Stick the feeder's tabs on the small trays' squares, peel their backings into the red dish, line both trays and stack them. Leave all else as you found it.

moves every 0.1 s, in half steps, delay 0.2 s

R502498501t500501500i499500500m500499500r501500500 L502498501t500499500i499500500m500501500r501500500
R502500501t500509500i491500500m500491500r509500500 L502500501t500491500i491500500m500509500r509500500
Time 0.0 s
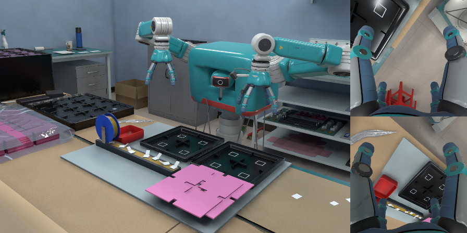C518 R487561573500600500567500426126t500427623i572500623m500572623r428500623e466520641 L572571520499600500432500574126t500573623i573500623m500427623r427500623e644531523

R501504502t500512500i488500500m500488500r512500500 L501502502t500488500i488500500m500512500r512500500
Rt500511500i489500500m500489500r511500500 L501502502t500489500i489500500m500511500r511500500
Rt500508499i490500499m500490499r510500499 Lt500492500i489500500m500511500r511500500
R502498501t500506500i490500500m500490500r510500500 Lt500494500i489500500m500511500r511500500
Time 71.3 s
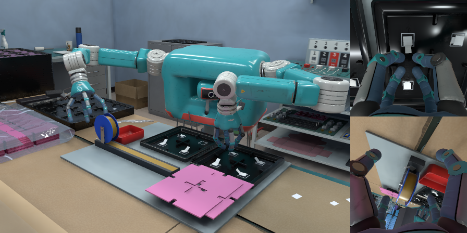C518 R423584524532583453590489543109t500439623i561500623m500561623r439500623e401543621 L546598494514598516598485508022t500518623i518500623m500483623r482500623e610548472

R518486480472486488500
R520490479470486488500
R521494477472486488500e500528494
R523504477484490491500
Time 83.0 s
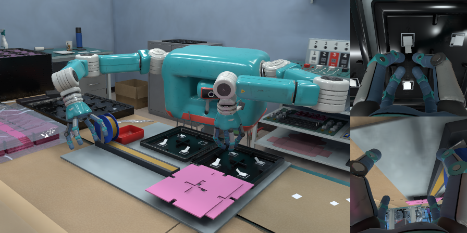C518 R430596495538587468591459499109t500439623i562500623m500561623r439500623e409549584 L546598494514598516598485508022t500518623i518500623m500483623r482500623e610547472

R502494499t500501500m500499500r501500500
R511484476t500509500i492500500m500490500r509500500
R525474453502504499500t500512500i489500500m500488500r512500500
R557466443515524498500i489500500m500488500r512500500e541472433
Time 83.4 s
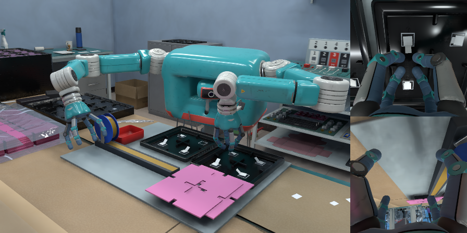C518 R430595493538587468591459499109t500439623i561500623m500561623r439500623e410549583 L546598494514598516598485508022t500518623i518500623m500483623r482500623e610547472

R586462445530546498500t500506500i490500500m500495500r505500500e556454426
R593464457537566500500t500504500i496500500m500495500r505500500
R587472472541578501500t500504500i496500500r504500500
R577490499541584503500t500501500i488500499m500486499r514500499
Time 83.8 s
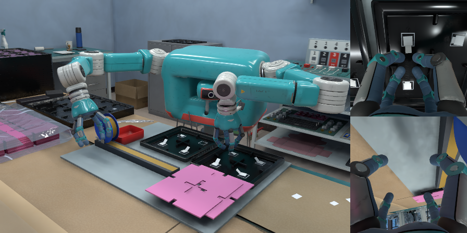C518 R441589482534590472589459478086t500450623i550500623m500549623r450500623e419544569 L546598494514598516598484508022t500518623i518500623m500483623r482500623e610548471

R569504521538586506500t500498500i498500500m500498500r502500500e536464475
R547522548533588509500t500503500i495500500m500495500r505500500e512468495
R527532568528586510500t500502500i504500500m500505500r495500500e495476511
R510536567521568508500
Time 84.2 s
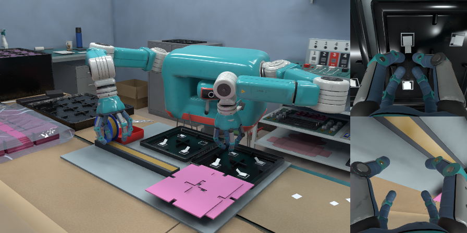C518 R458587481518597485557477421075t500453623i542500623m500541623r459500623e430535560 L546598494514598516598485508022t500518623i518500623m500483623r482500623e610548472

R504528553513546506500
R502514532507524504500
hold
R499498502
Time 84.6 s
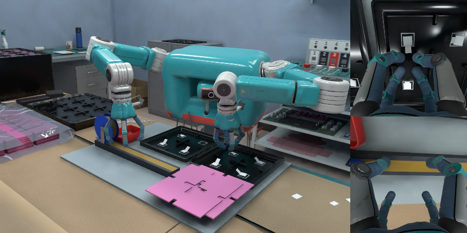C518 R461595494506600495512494401077t500454623i545500623m500545623r455500623e428531562 L546598494514598516598485508022t500518623i518500623m500483623r482500623e610548471

hold
R500500500
R502512499
R503528497
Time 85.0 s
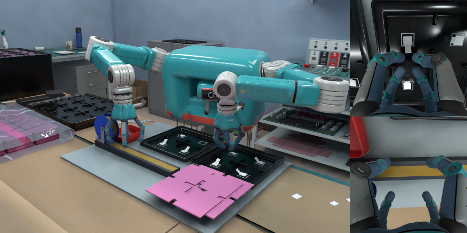C518 R461595496505600496509495400078t500454623i545500623m500546623r454500623e428531563 L546598494514598516598485508022t500518623i518500623m500483623r482500623e610548471

R503540497
R502540499500502500500t500504500i496500500m500496500r504500500
R502528501t500512500i488500500m500488500r512500500
R500512500t500512500i488500500m500488500r512500500
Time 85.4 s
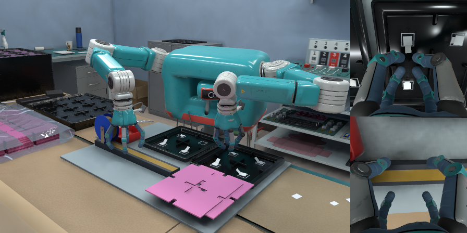C518 R462601495505600496509495400078t500454623i545500623m500546623r454500623e428535561 L546598494514598516598485508022t500518623i518500623m500483623r482500623e610548471

R500504500t500499500i499500500m500488500r512500500
R498500499498500499500t500505499i492500499m500494499r506500499
Rt500519494i474500492m500478493r522500493
Rt500531488i459500482m500466484r535500484
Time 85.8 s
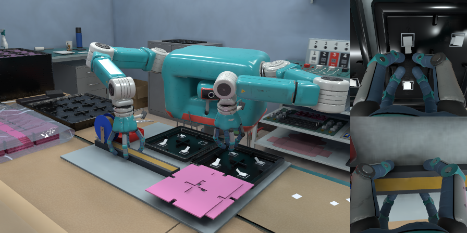C518 R462605495506600496508495400063t500460624i540500623m500537623r463500623e428537561 L546598494514598516598485508022t500518623i518500623m500483623r482500623e610548471

Rt500533486i456500478m500462480r538500480
Rt500531487i458500479
hold
R498496499t500530488i459499480r537499481
R496486499497500497500i459499480m501463481r537499481
R493474496492500492500
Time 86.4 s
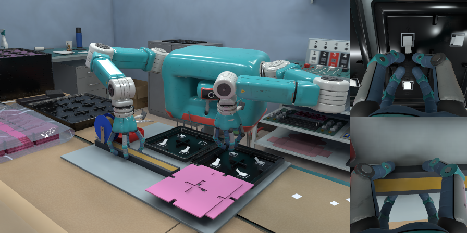C518 R462606495506600495508495400058t500463622i538500622m500534622r466500622e428537561 L546598494514598516598485508022t500518623i518500623m500483623r482500623e610548471

R488456476484500483500e482492520
R490442454479500478500e490492512
R502440424477498477500
R514442406479498478500i459499480m501463481r537499481
